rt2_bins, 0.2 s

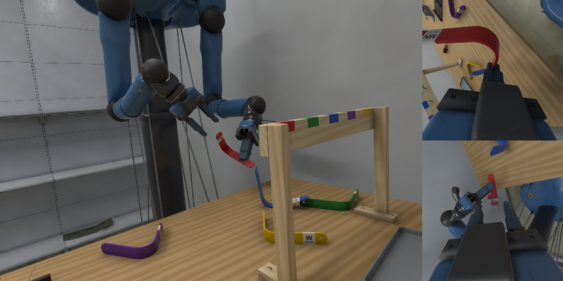R 357 -71 1028, 17 64 -75, -20 -72 -66, 48. L 393 37 908, 25 -61 -75, -29 69 -66, 3. Base. Camera 978 -547 1078, -78 61 -12, 62 78 -9

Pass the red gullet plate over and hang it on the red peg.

0 131 144 107 129 126 126 125 128 128 128 128 128 128 255 128 128 128
